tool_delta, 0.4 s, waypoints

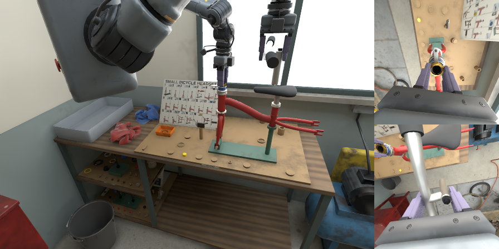R 274 159 695, 0 100 0, 95 0 -33, 61. L 144 309 899, 0 100 0, 53 0 85, 31. Base. Camera 698, -3 50 86, 100 6 0

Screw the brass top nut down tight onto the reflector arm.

R500500498500500500490 L501501500500500596469 B500500500
